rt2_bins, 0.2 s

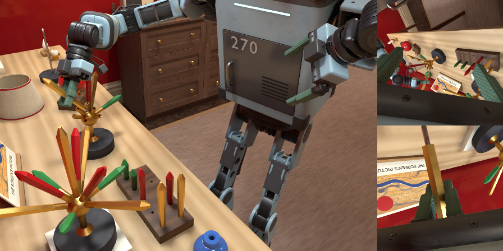R 543 -348 240, 62 29 -73, -14 96 26, 14. L 276 187 401, -14 -69 -71, 64 49 -59, 110. Base. Camera 921 436 697, -64 -54 -55, -66 75 2

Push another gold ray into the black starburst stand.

0 140 107 123 120 153 119 255 128 128 128 128 128 128 0 128 128 128
